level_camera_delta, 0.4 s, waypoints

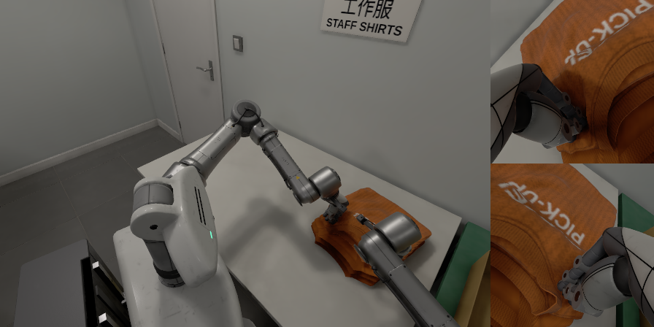R 411 715 395, -15 98 -9, 84 17 51, 0, tips 19 51 131, 27 55 136, 6 44 132, -11 51 131. L 307 730 562, -15 98 -9, -84 -18 -51, 0, tips 19 -52 132, 27 -57 137, 6 -43 131, -11 -51 132. Base. Camera 792, -1 63 78, 100 2 0

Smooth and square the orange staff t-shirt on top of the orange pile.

R498502499t503527484i492476487m500496497r500500500 L498501499500500500501t504469481i493526487m499503498 B500500500
